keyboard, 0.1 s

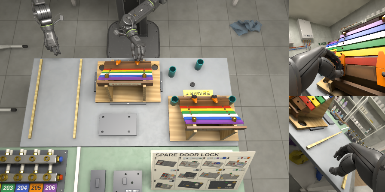R -455 1156 675, 0 100 -10, 20 -10 -97, 30, tips 13 18 104, 20 61 105, 5 61 106, -8 34 56, -18 33 50. L -33 1151 620, 0 64 -77, -66 58 48, 21, tips 13 -22 104, 20 -55 105, 6 -56 105, -8 -34 55, -18 -33 50. Base. Camera 1246, 0 94 34, 100 0 0

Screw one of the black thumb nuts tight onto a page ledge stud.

R> x1 L> a1 r1 e6 l7 x19 thumb 0 -6 -2 index -1 2 0 middle 0 3 -1
